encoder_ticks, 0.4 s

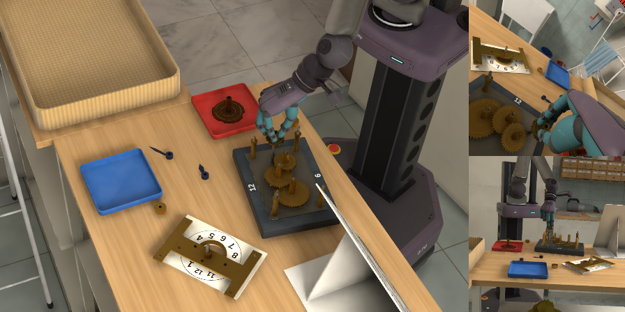R joints -3 28 12 112 -73 31 104, 544 50 127, 0 0 -100, 87 -49 0, 4, tips 14 34 124, 24 52 126, 6 54 125, -10 43 56, -22 42 51. Torso joints 694. Camera 1488 802 1363, -50 -46 -74, -71 70 4
2010,2363,2190,3327,1219,2404,3237,4,14,34,124,24,52,126,6,54,125,-10,43,56,-22,42,51,694

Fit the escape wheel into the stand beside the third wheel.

1992,2367,2164,3345,1146,2376,3324,0,16,46,120,22,45,123,6,49,122,-10,44,55,-21,41,51,694
